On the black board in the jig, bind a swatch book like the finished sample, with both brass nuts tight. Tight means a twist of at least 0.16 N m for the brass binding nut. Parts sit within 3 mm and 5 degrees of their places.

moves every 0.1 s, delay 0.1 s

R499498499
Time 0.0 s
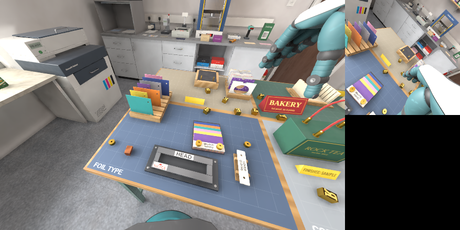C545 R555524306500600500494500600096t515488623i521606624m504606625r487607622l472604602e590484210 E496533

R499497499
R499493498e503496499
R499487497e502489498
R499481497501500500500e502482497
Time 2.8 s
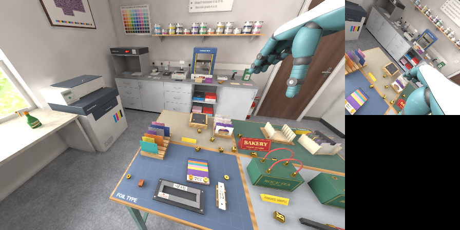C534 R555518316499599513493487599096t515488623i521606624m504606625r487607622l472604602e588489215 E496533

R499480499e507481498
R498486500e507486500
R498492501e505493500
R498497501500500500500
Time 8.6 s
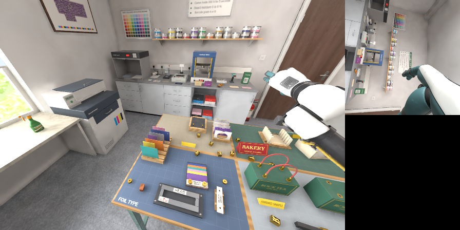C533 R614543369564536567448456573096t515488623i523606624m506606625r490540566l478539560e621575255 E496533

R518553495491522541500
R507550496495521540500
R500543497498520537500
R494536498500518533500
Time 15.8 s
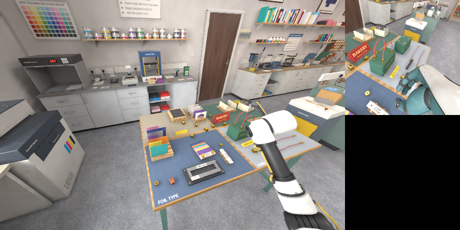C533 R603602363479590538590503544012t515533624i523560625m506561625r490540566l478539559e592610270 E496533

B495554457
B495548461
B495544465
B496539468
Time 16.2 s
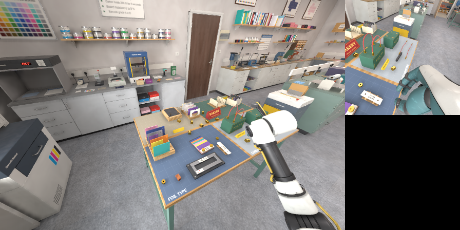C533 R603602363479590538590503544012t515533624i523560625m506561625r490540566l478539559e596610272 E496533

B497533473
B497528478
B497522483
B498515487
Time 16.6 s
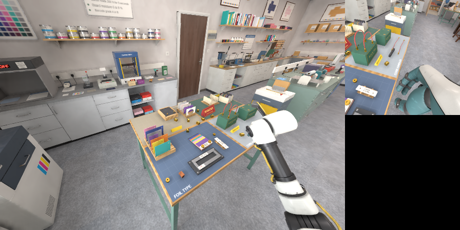C533 R603602363479590538590503544012t515533624i523560625m506561625r490540566l478539559e596610272 E496533

B499509492
hold
B501502499
B502505497
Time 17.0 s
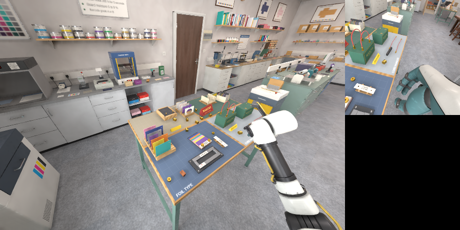C533 R603602363479590538590503544012t515533624i523560625m506561625r490540566l478539559e595610272 E496533

B503509495
B504512493
B505516490
B506520488
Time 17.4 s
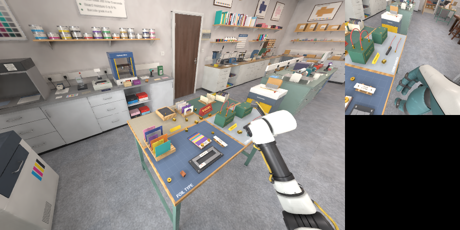C533 R602602363479590537590503544012t515533624i523560625m506561625r490540566l478539559e593611272 E496533

B507523486
B508525484
B509528482
B510531481
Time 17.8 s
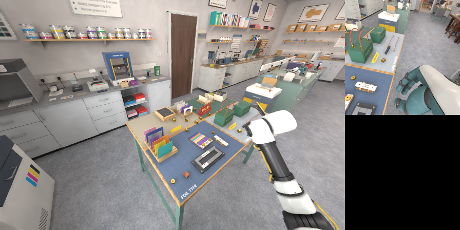C533 R602602363479590537590503544012t515533624i523560625m506561625r490540566l478539559e592611272 E496533

B512534479
B513537477
B514540474
B514543473
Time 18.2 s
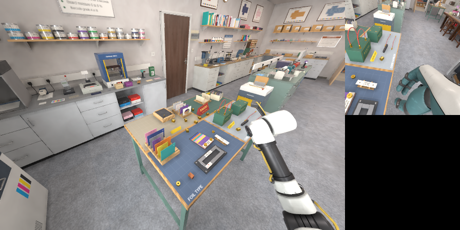C533 R602602363479590537590503544012t515533624i523560625m506561625r490540566l478539559e593611272 E496533

B515546471
B516548470
B518550468
B518552467
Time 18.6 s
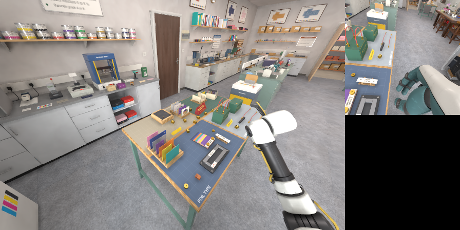C533 R602602363479590538590503544012t515533624i523560625m506561625r490540566l478539559e593611272 E496533

B519554466
B520558464
B521559463
B521561462
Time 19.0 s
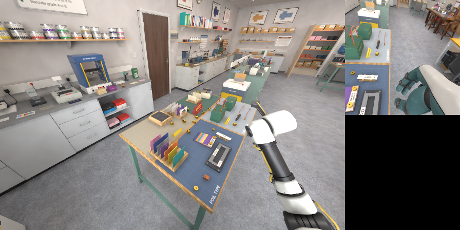C533 R602602363479590538590503544012t515533624i523560625m506561625r490540566l478539559e594611272 E496533

B522562461
B523565459
B523565459
B524567458
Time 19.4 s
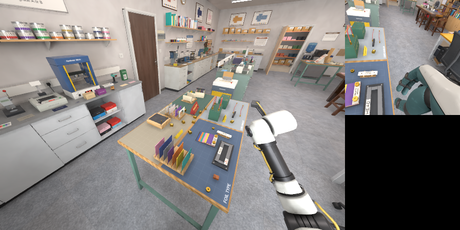C533 R603602363479590538590503544012t515533624i523560625m506561625r490540566l478539559e594611272 E496533

B524567458
B524569456
B524569456
B525571455
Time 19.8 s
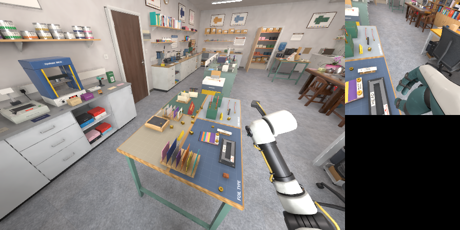C533 R603602363479590538590503544012t515533624i523560625m506561625r490540566l478539559e594611272 E496533

B526571455
B526572455
B526571455
B526572454
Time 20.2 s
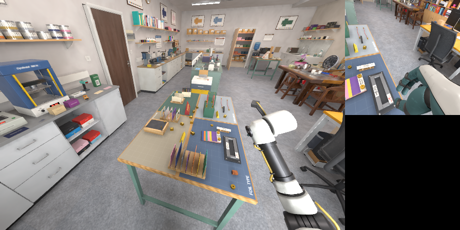C533 R603602363479590538590503544012t515533624i523560625m506561625r490540566l478539559e595611272 E496533

B526572455
B525571456
B525570456
B525569456
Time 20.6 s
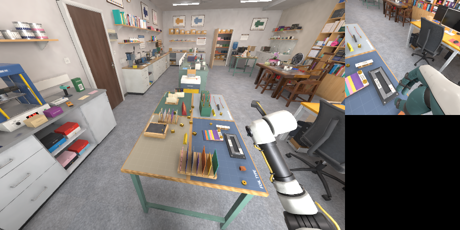C533 R603602363479590538590503544012t515533624i523560625m506561625r490540566l478539559e595610272 E496533

B525570456
B524569456
B524567457
B523565459
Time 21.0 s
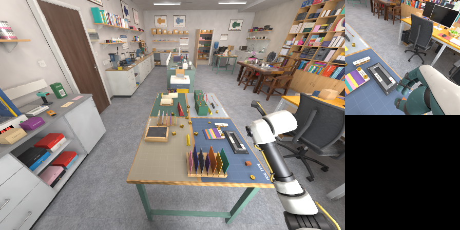C533 R603602363479590537590503544012t515533624i523560625m506561625r490540566l478539559e592611272 E496533

B523565459
B522563460
B522562461
B521561462
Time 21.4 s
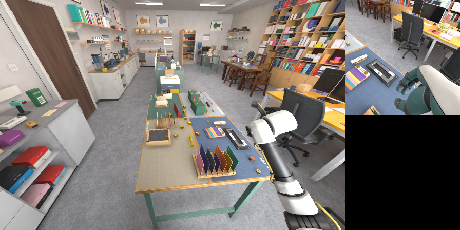C533 R603602363479590538590503544012t515533624i523560625m506561625r490540566l478539559e592610271 E496533

B520559463
B520556465
B519553466
B518552467
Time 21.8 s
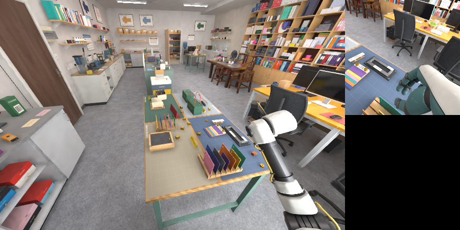C533 R603602363479590538590503544012t515533624i523560625m506561625r490540566l478539559e593610272 E496533

B517549469
B516547471
B515545472
B514542474
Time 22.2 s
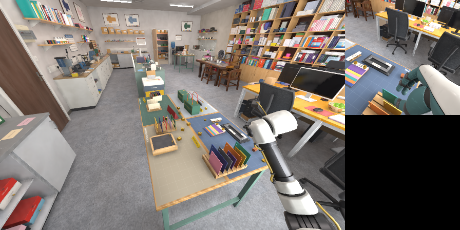C533 R603602363479590537590503544012t515533624i523560625m506561625r490540566l478539559e595610272 E496533

B513539475
B512536477
B511533479
B510530481
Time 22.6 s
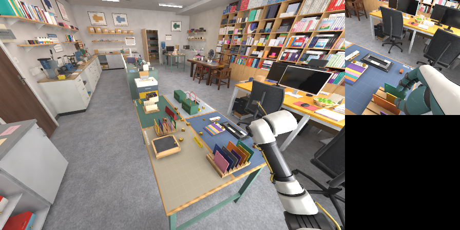C533 R603602363479590537590503544012t515533624i523560625m506561625r490540566l478539559e595610272 E496533

B509527483
B508524485
B507521487
B506518489
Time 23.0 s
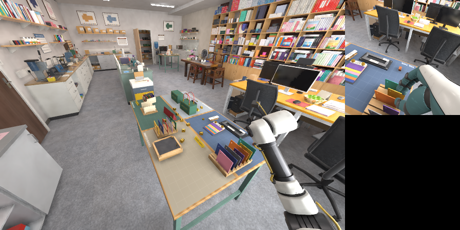C533 R603602363479590537590503544012t515533624i523560625m506561625r490540566l478539559e594610271 E496533

B505515491
B503511493
B502507495
B501504498
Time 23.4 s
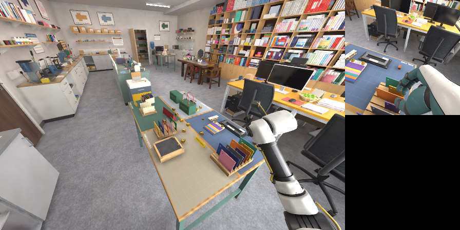C533 R603602363479590537590503544012t515533624i523560625m506561625r490540566l478539559e595610271 E496533

hold
hold
hold
E495500
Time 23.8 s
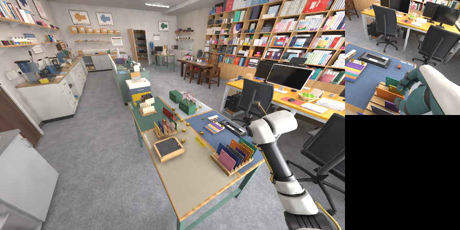C533 R603603363479590537590503544012t515533624i523560625m506561625r490540566l478539559e594610272 E496533

E474499
E443499
E410498
E388498
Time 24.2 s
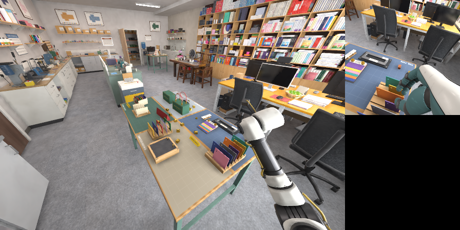C533 R589602372475590535585503552012t515533624i523560625m506561625r490540566l478539559e590611281 E491533

E382498
E395498
E423498
hold
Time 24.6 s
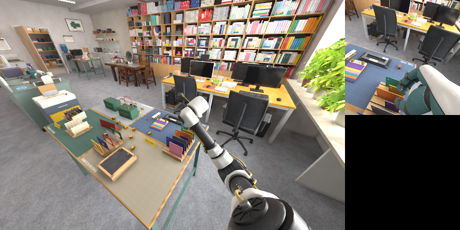C533 R504603398461590518547503588012t515533624i523560625m506561625r490540566l478539559e551611319 E460533

hold
hold
hold
hold
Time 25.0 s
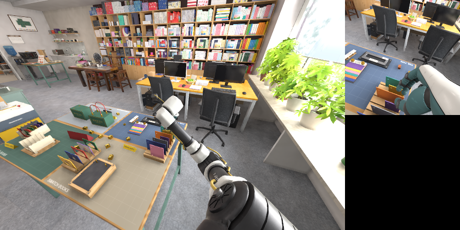C532 R487603398459590514538503593012t515533624i523560625m506561625r490540566l478539559e541611324 E454532

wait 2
R498510494
R497522489500499500500
R496532484
R496535482500498500500
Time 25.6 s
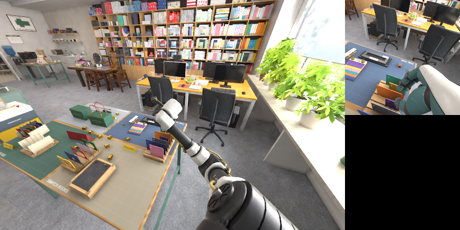C532 R486607396459590513537503593012t515533624i523560625m506561625r490540566l478539559e543613322 E454532

R495539481500498499500
R495538482
R495534484500499500500
R497527487500499500500
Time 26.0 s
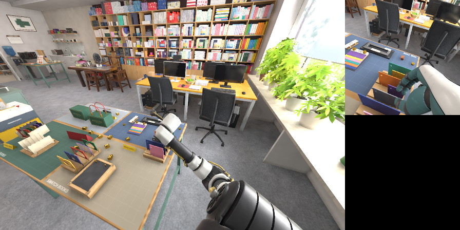C532 R484625389460591513535503594012t515533624i523560625m506561625r490540566l478539559e545623309 E454532

R498515492
R499505496
hold
hold
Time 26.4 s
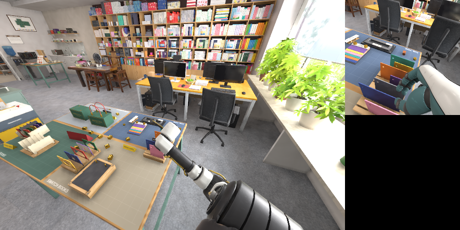C532 R484631386459591512535503594012t515533624i523560625m506561625r490540566l478539559e545625306 E454532

R500508500
R502518501
R503524501
R502522501
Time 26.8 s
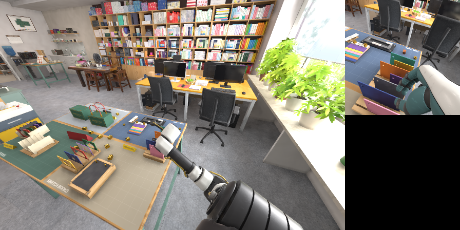C532 R485636386460591512534503594012t515533624i523560625m506561625r490540566l478539559e547626304 E454532

R501518500
R500514499
R499511499500501500500
R499509499
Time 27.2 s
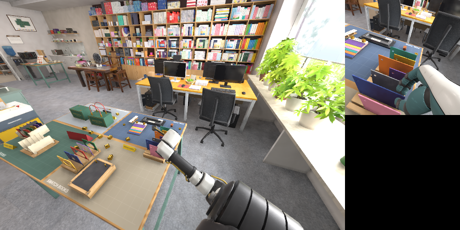C532 R485643387459591512535503594012t515533624i523560625m506561625r490540566l478539559e547628301 E454532

hold
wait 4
R499500500
hold
Rm500501500
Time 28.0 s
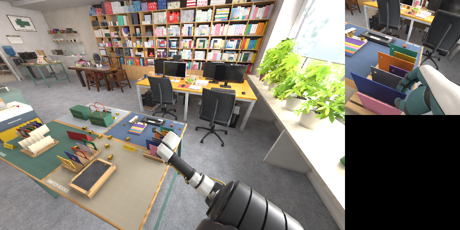C532 R485645387460591513535503594012t515533624i523560625m506560625r490540566l478539559e546628300 E454532

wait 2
Rt500505500i500496500m500496500
hold
Rt500505500i500495500m500496500
Rt500505500i500495500m500496500
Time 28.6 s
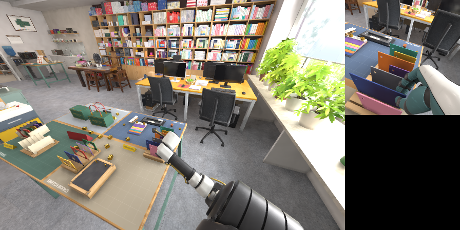C532 R485645387460591512535503594004t515537624i523557625m506556625r490540566l478539559e546628300 E454532

Rt500504500i500495500m500496500
Rt500501500i500498500m500499500
Rt500505498i499499499m500499499r500500499l501500499
Rr500500497l501500498
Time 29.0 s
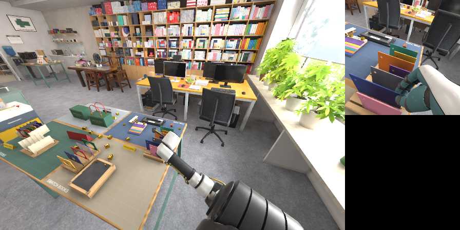C532 R485645387460591512535503594000t515539625i524554626m506554625r490540566l479539559e546628300 E454532

Rt500507498i500497499m500497499l500500497
Ri500496499m500496499r500500497
R500498499
Rr500501498l500501498
hold
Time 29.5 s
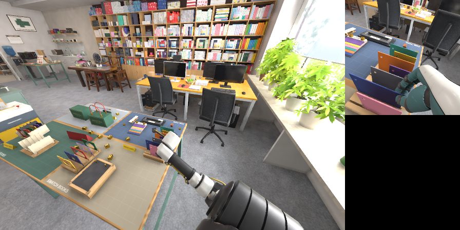C532 R485645387460591512535503594000t515540625i524554626m507554626r490540561l478540555e546628300 E454532

hold
R499493499
R499484499
R499475500
R500470500
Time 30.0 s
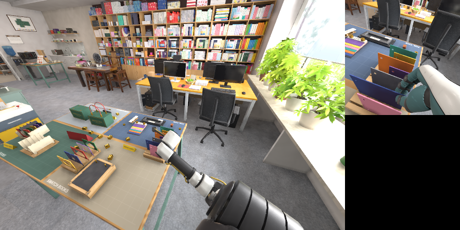C532 R485642387460591512535503594000t515540625i524554626m507554626r490541561l478540555e547627302 E454532

R500462500
R500454500
R498449500500500501500t501506498
R494447500499501503500
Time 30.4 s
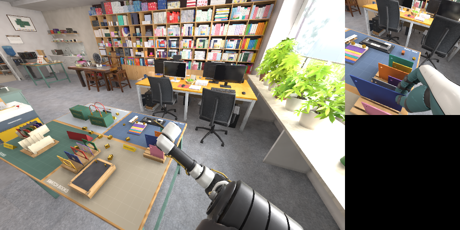C532 R485626387459591513535503593000t515540625i524554626m507554626r490541561l478540555e547621311 E454532

R484452498496503509500
R469463496493506518500
R458473493491508524500
R453477492489509527500
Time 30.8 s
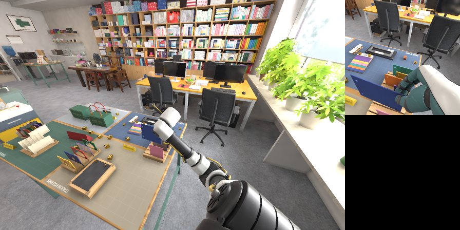C532 R476609387445583510539515591000t515540625i524554626m507553625r490541561l478540555e536619317 E454532

R455478492488510528500
R458479492488510528500
R468491494488511526500
R483511498487513523500
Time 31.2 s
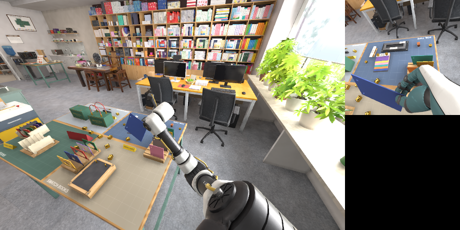C532 R458600384419558508540545580000t515539625i524554626m507553625r490541561l478540555e525620317 E454532

R494531498484514519500
R496543494481512516500
R489546487478510515500
R481542482475509515500
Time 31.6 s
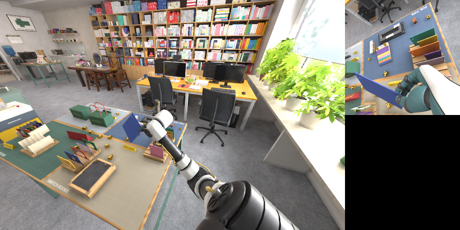C532 R454613383408537512537572559000t515539625i524554626m507553625r490541561l478540555e531625310 E454532

R473534478474509515500
R468527477474508515500
R464521474473507515500
R461515472473507515500
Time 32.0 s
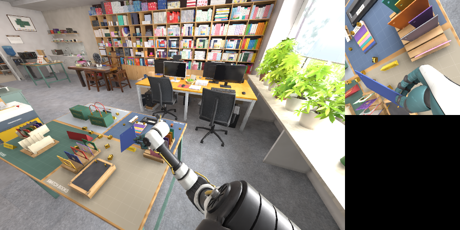C532 R443626375403521513524594524000t515539625i524554626m507553625r490541561l478540555e525629303 E454532

R462509472474506513500
R466505475477504511500
R475501481484502507500
R488499490493501503500
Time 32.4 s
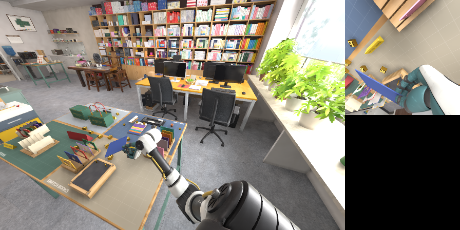C532 R429630366402510516509599492000t515539625i524554626m507553625r490541561l478540555e517631299 E454532

R497498496498500501500
hold
hold
R500499499
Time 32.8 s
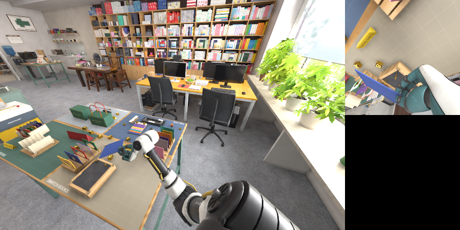C532 R426630364402508516505599485000t515539625i524554626m507553625r490541561l478540555e515631298 E454532

hold
B500502499
B501507495
B502515490
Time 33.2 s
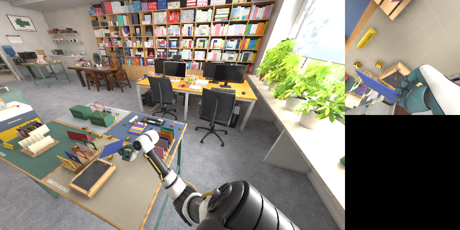C532 R426630363402508516505599485000t515539625i524554626m507553625r490541561l478540555e514631297 E454532

B504523485
B505531480
B506538476
Rt502507498 B507543472
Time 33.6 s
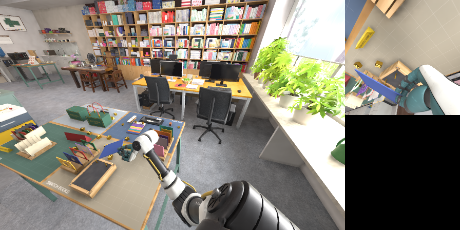C532 R425630363402508516505599485000t515539625i524554626m507553625r490541561l478540555e513631297 E454532

B508549468
B509555463
B511559460
B511562459
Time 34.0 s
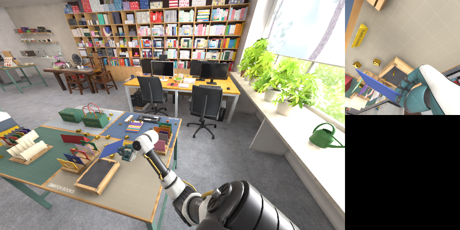C532 R425630363402508516505599485000t516539625i524554626m507553625r490541561l478540555e514631297 E454532

B512566457
B512568455
B512568455
B513570454
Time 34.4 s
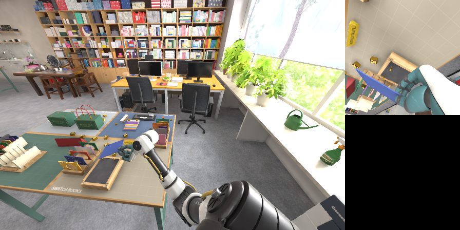C532 R426630363402508516505599485000t516539625i524554626m507553625r490541561l478540555e513631295 E454532

B513569455
B512568455
B511566456
B511562458
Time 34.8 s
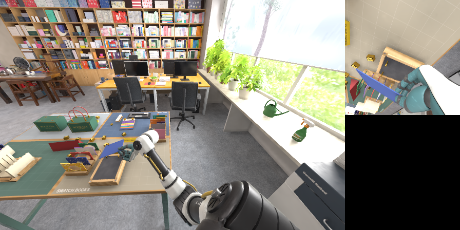C532 R426630364402508516506599485000t516539625i524554626m507553625r490541561l478540555e514631296 E454532

B510558462
R501499501 B510554464
B508548468
B507541473
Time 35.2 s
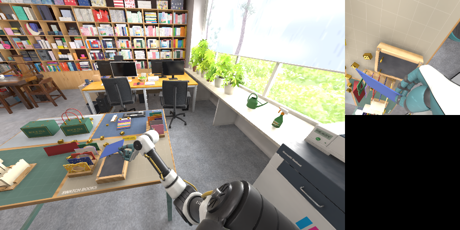C532 R427630364402508516506599485000t516539625i524554626m507553625r490541561l478540555e515631298 E454532

Rt500507498i499497499 B506535477
B504528481
B503521486
B502514491
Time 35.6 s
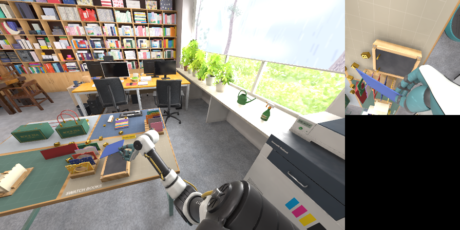C532 R427630364402508516506599485000t516539625i524554626m507553625r490541561l478540555e517631299 E454532

hold
hold
hold
hold
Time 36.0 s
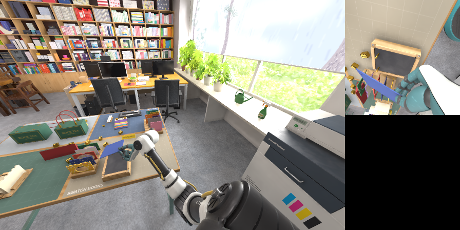C532 R427630364402508516506599485000t516539625i524554626m507553625r490541561l478540555e516631299 E454532

hold
hold
hold
hold
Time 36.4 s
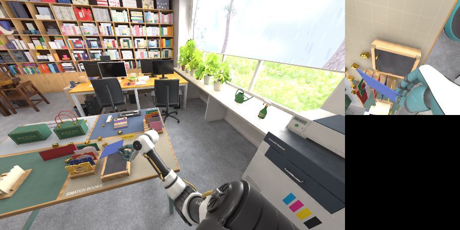C532 R426630364402508516506599485000t516539625i524554626m507553625r490541561l478540555e515631298 E454532

hold
R500509496501501503500
R499519493502502506500
R499529491502503508500
